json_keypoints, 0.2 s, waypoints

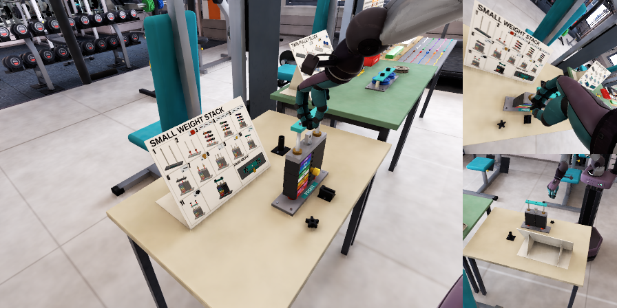R 528 -184 341, -3 -3 -100, 98 -18 -2, 14, tips 14 30 124, 23 60 124, 5 58 125, -11 43 56, -22 42 51. Base. Camera 163 295 640, 69 -46 -56, -58 -81 -5
{"arm": {"points": [531.3, -180.2, 460.8, 511.5, -181.1, 341.2, 544.4, -187.2, 340.5], "thumb": [14.3, 30.4, 123.6], "index": [22.8, 59.9, 124.1], "middle": [4.8, 57.9, 124.8], "ring": [-10.5, 42.9, 55.8], "little": [-22.1, 41.8, 50.6]}, "base": [0.0, 0.0, 0.000]}

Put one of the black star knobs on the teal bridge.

{"arm": {"points": [532.2, -181.3, 460.3, 518.9, -183.3, 340.6, 538.5, -186.9, 340.2], "thumb": [11.3, 54.6, 114.6], "index": [22.1, 57.6, 123.5], "middle": [4.9, 36.4, 111.4], "ring": [-10.3, 42.4, 56.1], "little": [-21.7, 41.8, 50.6]}, "base": [30.4, -42.7, 0.037]}
